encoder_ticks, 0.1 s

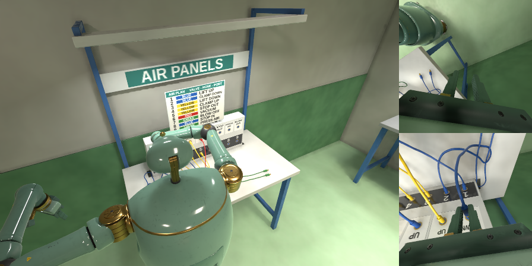R joints 107 15 -102 86 100 -85 98, 588 -31 243, 45 2 -89, -5 100 0, 14. L joints 83 106 -68 114 137 -105 3, 327 499 276, 15 -14 -98, 65 76 -1, 31. Torso joints 338. Base. Camera -462 118 1079, 77 -33 -55, -42 -91 -4
3270,2214,884,3026,3186,1076,3159,14,2996,3249,1280,3350,3607,848,2085,31,338,0,0,2048

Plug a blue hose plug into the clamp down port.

3264,2195,885,2976,3191,1072,3151,0,2996,3250,1280,3350,3608,849,2085,31,338,0,0,2048
